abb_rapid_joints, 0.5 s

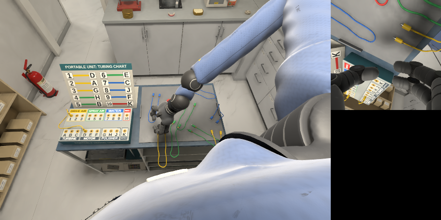R joints 91 51 -138 135 -20 -34 -33, 492 -147 135, 25 39 -89, -97 8 -24, 24, tips 0 -24 159, 15 23 160, -15 23 160. Torso joints 921. Base. Head -25 58. Camera 118 -37 902, 47 -22 -85, -43 -90 0
MoveAbsJ [90.6,51.2,-137.6,134.7,-20.1,-34.2,-33.5], vmax, fine, tool0;
g_MoveTo 24.3;
Set_thumb [0.0,-24.0,158.6];
Set_index [15.2,22.6,160.2];
Set_middle [-15.2,23.0,160.0];
Set_torso [921.2];
Set_base [0.0,0.0,0.0];
Set_head [-25.3,58.2];

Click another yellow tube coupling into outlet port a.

MoveAbsJ [95.0,61.3,-145.7,138.0,-28.3,-33.3,-58.6], vmax, fine, tool0;
g_MoveTo 24.6;
Set_thumb [0.0,-23.9,158.6];
Set_index [15.2,22.5,160.1];
Set_middle [-15.2,22.8,159.8];
Set_torso [919.4];
Set_head [-25.2,58.2];
